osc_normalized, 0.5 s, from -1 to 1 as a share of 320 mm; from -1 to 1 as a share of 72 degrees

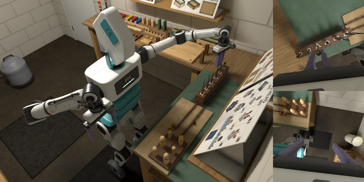R 290 -325 346, 0 0 -100, 1 -100 0, 128. L 449 600 208, 0 -1 -100, -27 -96 1, 21. Base. Camera 855 -606 1182, -52 48 -71, 75 65 -10

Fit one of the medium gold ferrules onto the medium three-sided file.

[0.000, 0.000, 0.000, 0.000, 0.000, 0.000, -1.00, -0.001, 0.004, -0.006, 0.003, 0.000, 0.007, 1.00, 0.000, 0.000, 0.000]
